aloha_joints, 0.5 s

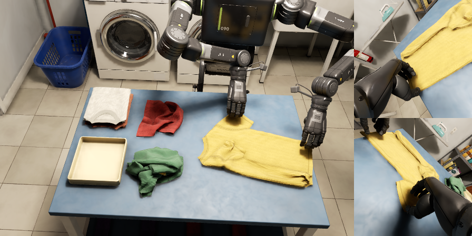R joints 95 5 -114 120 45 -84 120, 349 51 37, 0 0 -100, 100 9 0, 35, tips 15 22 124, 21 72 125, 4 72 125, -13 72 122, -28 74 109. L joints 75 70 -90 112 52 -47 46, 476 309 39, 0 0 -100, -99 17 0, 36, tips 15 -22 124, 21 -72 125, 4 -72 125, -12 -72 121, -28 -75 109. Torso joints 287. Base. Camera 1363 -101 1034, -68 -7 -73, -12 99 2
[1.314, 1.229, -1.576, 1.950, 0.906, -0.829, 0.801, 0.37, 0.015, -0.022, 0.124, 0.021, -0.072, 0.125, 0.004, -0.072, 0.125, -0.012, -0.072, 0.121, -0.028, -0.075, 0.109, 1.654, 0.091, -1.998, 2.092, 0.784, -1.467, 2.090, 0.37, 0.015, 0.022, 0.124, 0.021, 0.072, 0.125, 0.004, 0.072, 0.125, -0.013, 0.072, 0.122, -0.028, 0.074, 0.109, 0.287, 0.000, 0.000, 0.000]

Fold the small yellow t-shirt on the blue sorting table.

[1.267, 1.210, -1.588, 1.920, 0.849, -0.786, 0.831, 0.37, 0.015, -0.021, 0.124, 0.021, -0.072, 0.125, 0.004, -0.072, 0.125, -0.012, -0.072, 0.121, -0.028, -0.075, 0.109, 1.601, 0.081, -2.035, 2.058, 0.724, -1.457, 2.100, 0.37, 0.015, 0.021, 0.124, 0.021, 0.072, 0.125, 0.004, 0.072, 0.125, -0.013, 0.072, 0.122, -0.028, 0.075, 0.109, 0.286, 0.000, 0.000, 0.000]
